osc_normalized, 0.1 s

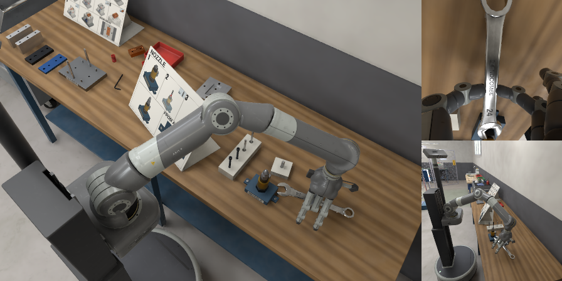R 569 -425 53, -11 4 -99, -92 -38 8, 16, tips 0 -22 158, 30 95 176, 0 17 162, -30 95 177. Base. Camera -120 -546 1237, 43 39 -81, 68 -73 1

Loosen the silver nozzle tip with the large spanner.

[-0.017, -0.016, 0.000, -0.010, 0.012, -0.046, 0.98, 0.000, 0.000, 0.000, 0.000, 0.000, 0.000, 0.000, 0.000, 0.000, 0.000, 0.000, 0.000, 0.000, 0.000, 0.000]
